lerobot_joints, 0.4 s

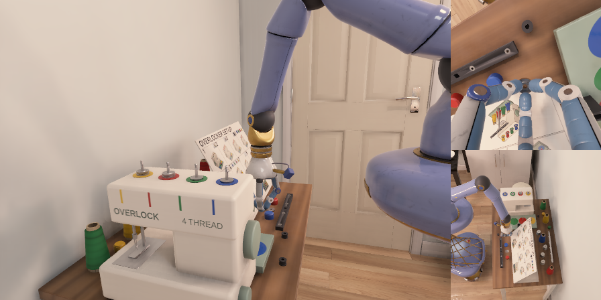R joints 0 52 -15 109 34 23 -76, 478 -93 71, 0 0 -100, 82 57 1, 11, tips 0 -14 145, 12 7 146, -12 6 145. Torso joints 591. Base. Camera 318 642 414, 33 -92 -23, -94 -33 -4
{"j1.pos": 0.0, "j2.pos": 52.3, "j3.pos": -15.5, "j4.pos": 109.4, "j5.pos": 33.9, "j6.pos": 22.7, "j7.pos": -76.1, "grip.pos": 8, "thumb_x.pos": 0.0, "thumb_y.pos": -14.0, "thumb_z.pos": 145.1, "index_x.pos": 12.1, "index_y.pos": 6.5, "index_z.pos": 145.6, "middle_x.pos": -11.6, "middle_y.pos": 6.0, "middle_z.pos": 145.3, "t1.pos": 591.3, "forward.pos": 0.0, "left.pos": 0.0, "turn_left.pos": 0.0}

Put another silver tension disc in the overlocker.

{"j1.pos": -13.4, "j2.pos": 42.8, "j3.pos": -23.9, "j4.pos": 110.9, "j5.pos": 31.0, "j6.pos": 32.7, "j7.pos": -66.2, "grip.pos": 0, "thumb_x.pos": 0.0, "thumb_y.pos": -10.5, "thumb_z.pos": 143.6, "index_x.pos": 4.7, "index_y.pos": 2.6, "index_z.pos": 142.0, "middle_x.pos": -5.1, "middle_y.pos": 2.6, "middle_z.pos": 141.8, "t1.pos": 591.8, "forward.pos": -0.1, "left.pos": 0.2, "turn_left.pos": 0.0}
